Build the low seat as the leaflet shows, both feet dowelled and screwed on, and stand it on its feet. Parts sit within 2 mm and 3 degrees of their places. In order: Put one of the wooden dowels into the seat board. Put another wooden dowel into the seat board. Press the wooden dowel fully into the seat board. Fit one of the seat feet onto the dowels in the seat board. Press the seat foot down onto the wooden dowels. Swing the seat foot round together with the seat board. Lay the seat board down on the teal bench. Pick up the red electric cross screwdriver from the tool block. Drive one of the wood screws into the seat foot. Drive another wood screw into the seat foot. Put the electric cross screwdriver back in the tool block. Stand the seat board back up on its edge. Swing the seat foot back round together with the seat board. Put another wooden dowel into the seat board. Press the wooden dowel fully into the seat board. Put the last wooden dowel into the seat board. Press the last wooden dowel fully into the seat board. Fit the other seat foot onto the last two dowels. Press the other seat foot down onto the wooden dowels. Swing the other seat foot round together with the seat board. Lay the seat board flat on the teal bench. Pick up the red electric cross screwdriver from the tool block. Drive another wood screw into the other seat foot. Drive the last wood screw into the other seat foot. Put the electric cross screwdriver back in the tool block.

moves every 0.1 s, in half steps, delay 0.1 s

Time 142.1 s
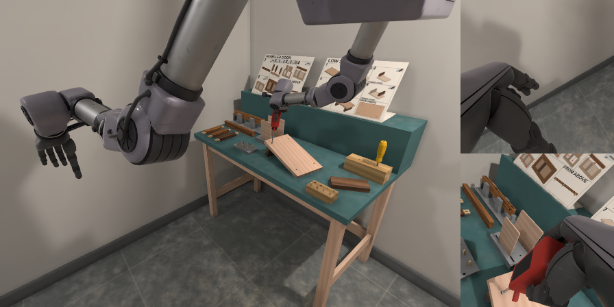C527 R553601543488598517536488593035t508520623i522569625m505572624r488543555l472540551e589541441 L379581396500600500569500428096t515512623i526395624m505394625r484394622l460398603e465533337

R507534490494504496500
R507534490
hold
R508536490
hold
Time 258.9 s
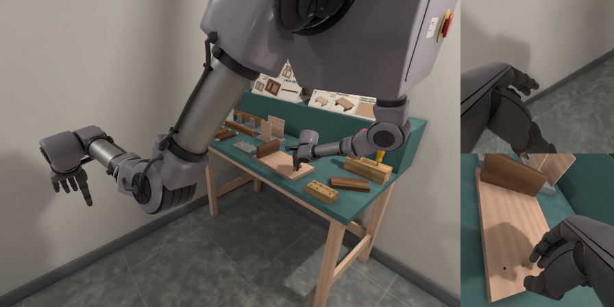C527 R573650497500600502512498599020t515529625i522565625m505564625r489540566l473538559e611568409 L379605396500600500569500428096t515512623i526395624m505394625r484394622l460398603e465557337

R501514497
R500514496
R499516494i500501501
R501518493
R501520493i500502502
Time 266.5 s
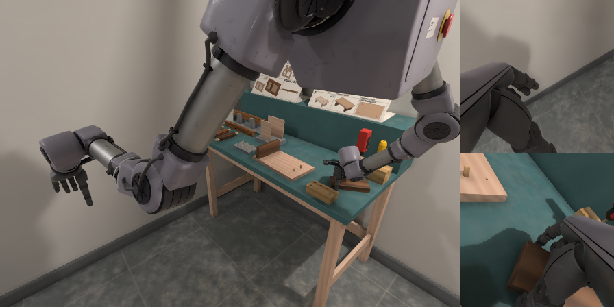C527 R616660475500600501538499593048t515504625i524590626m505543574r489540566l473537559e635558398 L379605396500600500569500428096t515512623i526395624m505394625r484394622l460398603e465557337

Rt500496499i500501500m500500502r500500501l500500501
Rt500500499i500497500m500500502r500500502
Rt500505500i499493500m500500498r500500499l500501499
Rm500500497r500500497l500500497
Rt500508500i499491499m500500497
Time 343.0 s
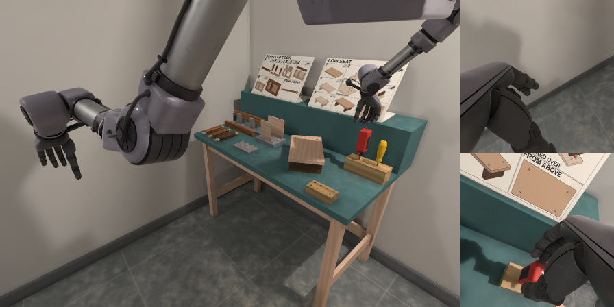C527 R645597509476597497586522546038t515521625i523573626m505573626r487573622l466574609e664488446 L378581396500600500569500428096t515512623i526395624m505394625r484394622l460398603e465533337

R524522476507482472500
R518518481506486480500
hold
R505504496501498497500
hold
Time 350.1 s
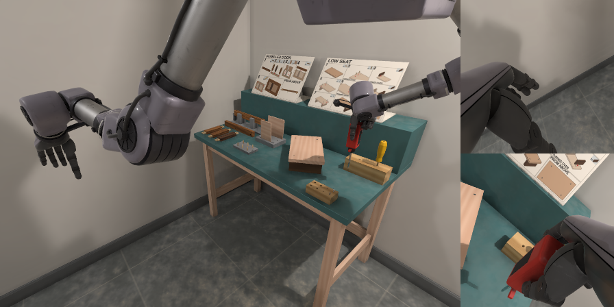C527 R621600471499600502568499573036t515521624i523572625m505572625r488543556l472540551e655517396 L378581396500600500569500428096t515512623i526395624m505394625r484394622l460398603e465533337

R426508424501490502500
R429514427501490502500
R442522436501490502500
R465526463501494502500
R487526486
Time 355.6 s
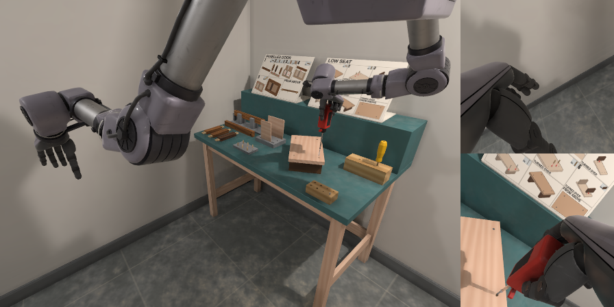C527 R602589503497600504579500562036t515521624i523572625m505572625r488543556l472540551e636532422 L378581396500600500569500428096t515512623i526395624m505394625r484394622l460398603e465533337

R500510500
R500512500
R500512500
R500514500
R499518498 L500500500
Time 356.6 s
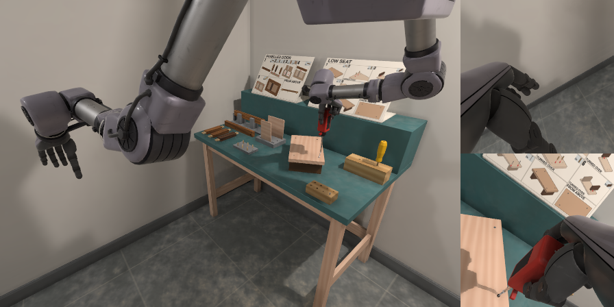C527 R603595503498600504579500562036t513521624i523571625m505572625r488543556l472540551e633535421 L379581396500600500569500428096t515512623i526395624m505394625r484394622l460398603e465533337

R500510500
R501512497
R503516497
R503518497
R501518493
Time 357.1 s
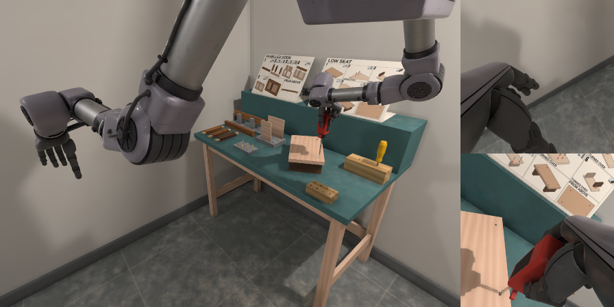C527 R602597504497600504579499562036t513521624i523571625m505572625r488543556l472540551e632535420 L379581396500600500569500428096t515512623i526395624m505394625r484394622l460398603e465533337

hold
hold
hold
hold
hold
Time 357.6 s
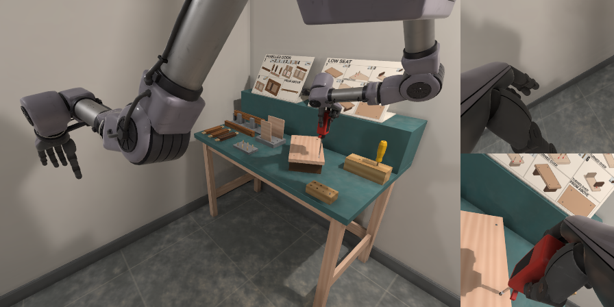C527 R602597504497600504578499562036t512521624i523571625m505572625r488543556l472540551e632535420 L379581396500600500569500428096t515512623i526395624m505394625r484394622l460398603e465533337

R504516494
hold
R504516494
R501518493
R501518493
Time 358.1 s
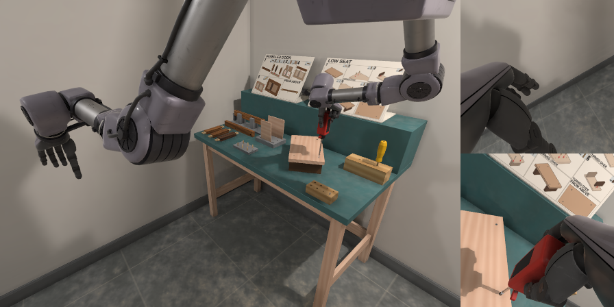C527 R602597504497600504578500562036t512521624i523571625m505572625r488543556l472540551e632535420 L379581396500600500569500428096t515512623i526395624m505394625r484394622l460398603e465533337

R503518492
R503520492
hold
R503520492
R503520492
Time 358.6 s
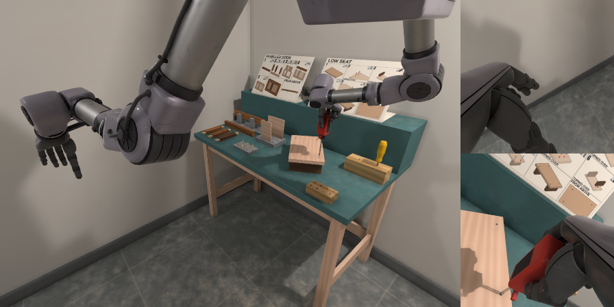C527 R602598504497600504578500562036t511521624i523571625m505572625r488543556l472540551e631536420 L379581396500600500569500428096t515512623i526395624m505394625r484394622l460398603e465533337

R503522492
hold
R502522490
R504522489
R504522489
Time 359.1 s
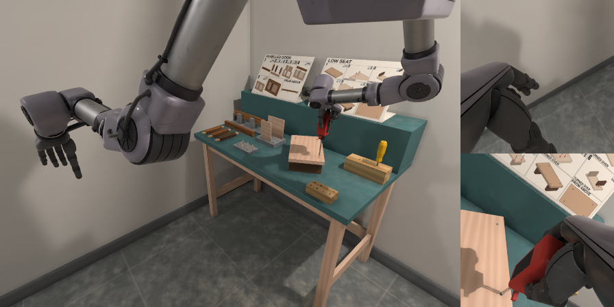C527 R602598504497600505578500563036t511521624i523571625m505572625r488543556l472540551e631536420 L379581396500600500569500428096t515512623i526395624m505394625r484394622l460398603e465533337

R504524489
hold
R504524489
R504524489
R504526489
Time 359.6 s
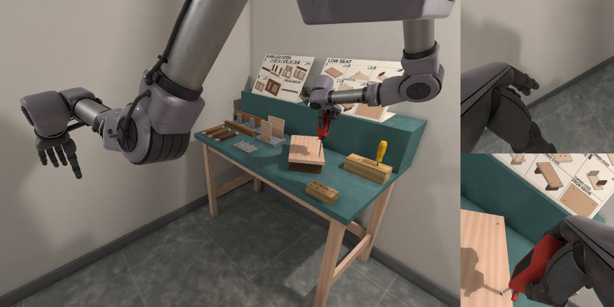C527 R602599504497600505578499563036t510521624i523570625m505572625r488543556l472540551e631536419 L379581396500600500569500428096t515512623i526395624m505394625r484394622l460398603e465533337

hold
R504526489
hold
R506526489
hold
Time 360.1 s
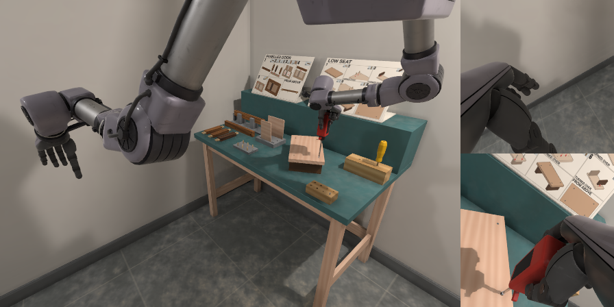C527 R602599504497600505578499563036t510520624i523570625m505572625r488543556l472540551e631536419 L379581396500600500569500428096t515512623i526395624m505394625r484394622l460398603e465533337

R506526489
R504526489
R503528488497504497500
hold
hold
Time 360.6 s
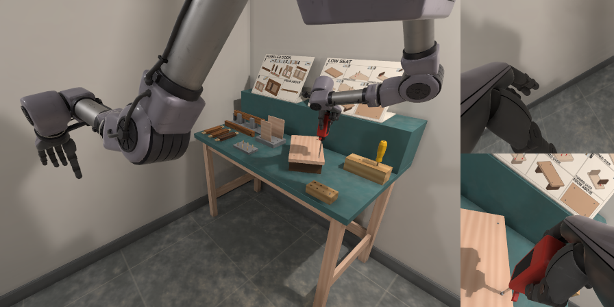C527 R602600504497600505578500563036t510520624i523570625m505572625r488543556l472540551e631536419 L379581396500600500569500428096t515512623i526395624m505394625r484394622l460398603e465533337

R506528489
R506528489
hold
R505528487
R505530487
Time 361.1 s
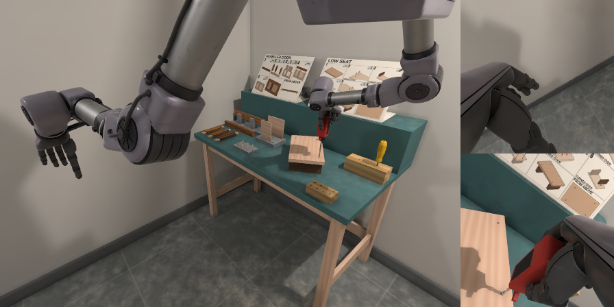C527 R602600504497600505578499563036t510520623i523570625m505572625r488543556l472540551e631536419 L379581396500600500569500428096t515512623i526395624m505394625r484394622l460398603e465533337

hold
hold
R507530486
hold
R507530486495506498500
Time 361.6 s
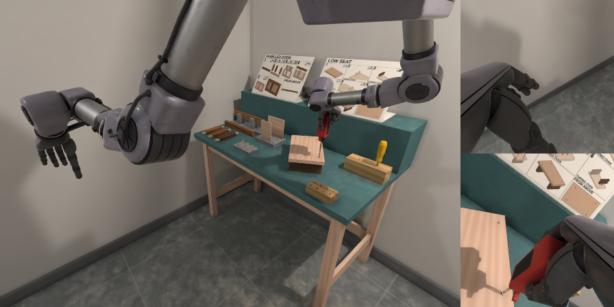C527 R602601504497600505578499563036t510520623i523570625m505572624r488543556l472540551e630536419 L379581396500600500569500428096t515512623i526395624m505394625r484394622l460398603e465533337

hold
R505532487
R507532486
hold
R506532484
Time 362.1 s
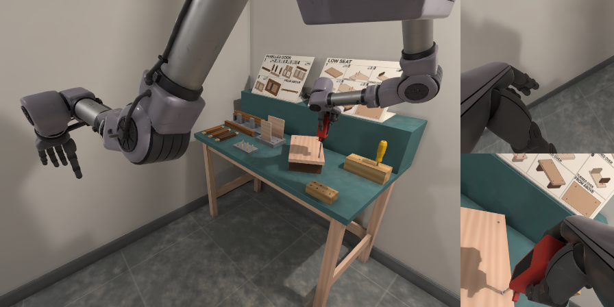C527 R602601504497600504578500563036t509520623i523569624m505572624r488543556l472540551e630536419 L379581397500600500569500428096t515512623i526395624m505394625r484394622l460398603e465533337

R506532484
R506532484
R509534485
hold
hold
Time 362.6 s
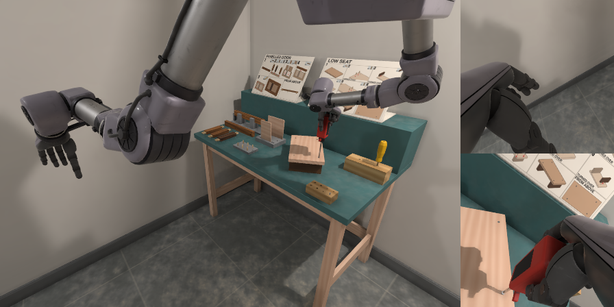C527 R602602504497600505578500563036t509520623i522569624m505572624r488543555l472540551e630536419 L379581397500600500569500428096t515512623i526395624m505394625r484394622l460398603e465533337

R506532484
R506532484
hold
hold
hold
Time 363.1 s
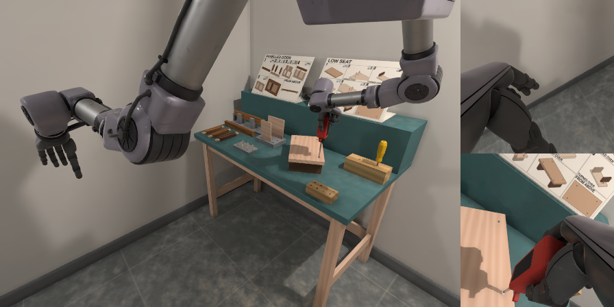C527 R602602504496600505578500563036t509520623i522569624m505572624r488543555l472540551e630536419 L379581397500600500569500428096t515512623i526395624m505394625r484394622l460398603e465533337

hold
hold
hold
hold
hold
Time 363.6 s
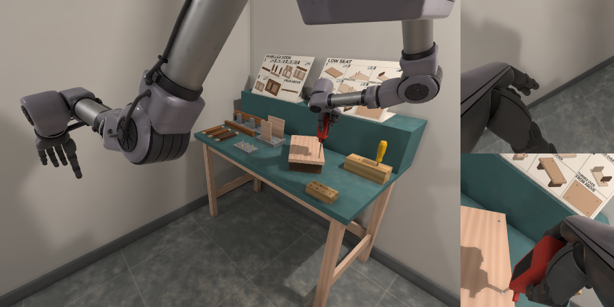C527 R602602504496600504578500563036t509520623i522569624m505572624r488543555l472540551e630537419 L379581396500600500569500428096t515512623i526395624m505394625r484394622l460398603e465533337

hold
hold
hold
Rt509534490i499487497
hold
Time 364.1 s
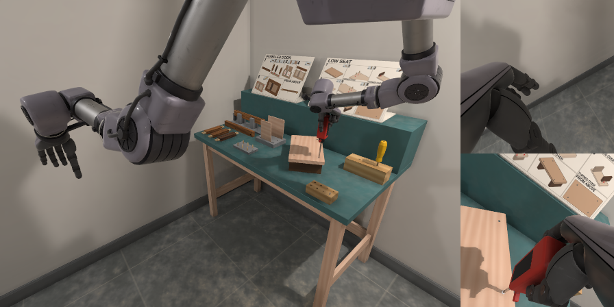C527 R602602504496600505578500563036t509520623i522569624m505572624r488543555l472540551e630537419 L379581396500600500569500428096t515512623i526395624m505394625r484394622l460398603e465533337

hold
hold
hold
hold
R507528486
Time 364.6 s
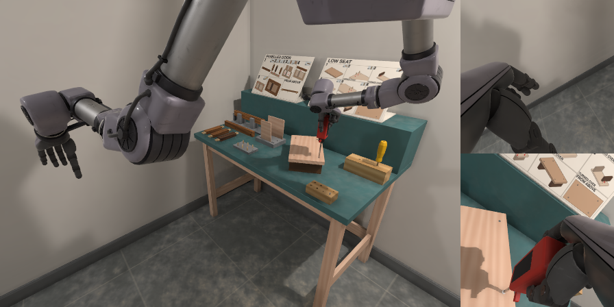C527 R602603504496600505577500563036t508520623i522568625m505572624r488543555l472540551e630536419 L379581396500600500569500428096t515512623i526395624m505394625r484394622l460398603e465533337

R507530486
hold
R509530485
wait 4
R506526489497506497500
R507520490497504497500
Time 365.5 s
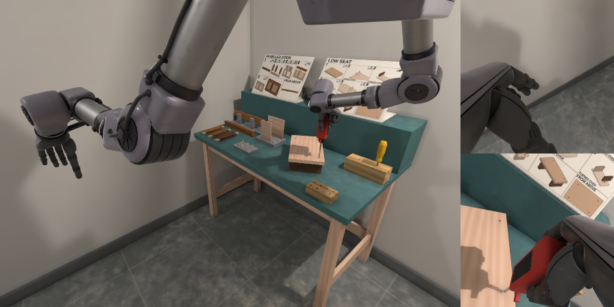C527 R602603504496600504577500563036t507519623i522568625m505572624r488543555l472540551e630537419 L379581397500600500569500428096t515512623i526395624m505394625r484394622l460398603e465533337

R505516491499504498500
R504512494499504498500
R503508497499504498500
R502504499499502498500
hold
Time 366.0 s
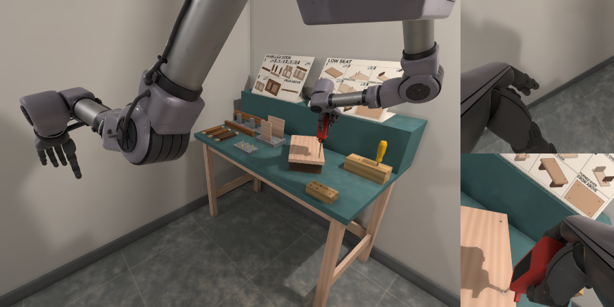C527 R602602504495600505577501564036t508519623i522568625m505572625r488543556l472540551e631536419 L378581396500600500569500428096t515512623i526395624m505394625r484394622l460398603e465533337

hold
hold
R504502498
R504498498
R502492499
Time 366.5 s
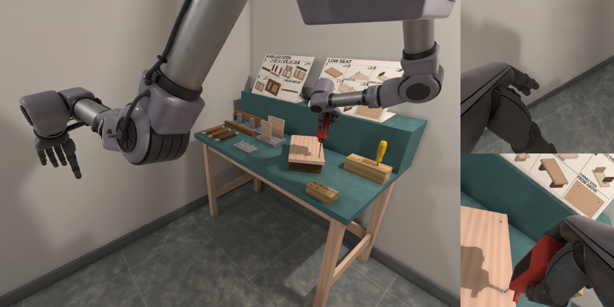C527 R602602504495600505577501564036t509520623i522569625m505572625r488543556l472540551e631536419 L378580396500600500569500428096t515512623i526395624m505394625r484394622l460398603e465533337

R501486497t507534489i499485495
R498480486502498499500
R497482464502492499500t504533489
R493492433500484500500
R491504408499476503500t503533490m500483494
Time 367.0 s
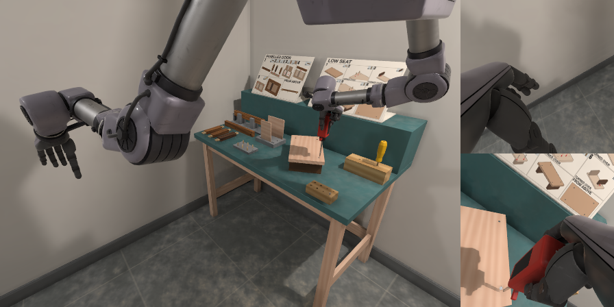C527 R602599499496600505575500566036t511520624i523570625m505573625r488543556l472540551e633535417 L378580396500600500569500428096t515512623i526395624m505394625r484394622l460398603e465533337

R489508395501474502500
R489510390501472502500
R487510391501472502500
R489510395499472503500
R489508395499474503500
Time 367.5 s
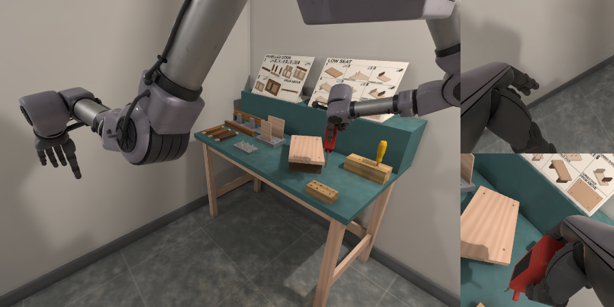C527 R599601475494600504559500581036t509520624i523570625m505573625r488543556l472540551e636531390 L378581396500600500569500428096t515512623i526395624m505394625r484394622l460398603e464533337

R489510395501474502500
R490516401501476502500
R491522414499478503500
R495526447499486503500t504533490i499485496
R498528481
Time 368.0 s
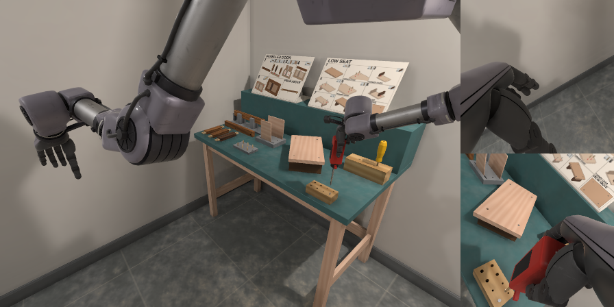C527 R596605448492600503539501592036t509520624i523570625m505573625r488543556l472540551e633522365 L378581396500600500569500428096t515512623i526395624m505394625r484394622l460398603e465533337

R500518500
hold
hold
hold
R500502500
R499506498499500503500
